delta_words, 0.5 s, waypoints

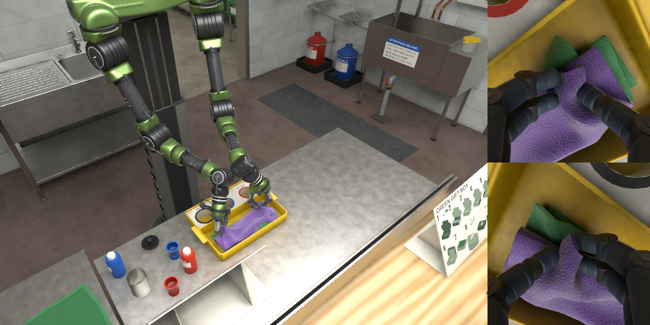R -126 1151 919, 0 100 0, 23 0 97, 12, tips 0 -17 144, 12 12 146, -12 13 146. L 40 1151 1043, 0 100 0, 100 0 -5, 14, tips 0 16 145, 12 -16 146, -12 -15 146. Base. Camera 1216, -2 65 76, 100 3 0

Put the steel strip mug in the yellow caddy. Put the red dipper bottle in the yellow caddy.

R left 62 up 52 near 28 ccw 2 open 26t500490501i500514500m500514500 L left 21 up 15 near 14 ccw 29 open 24t500512501i500489501m500488501 B500500500
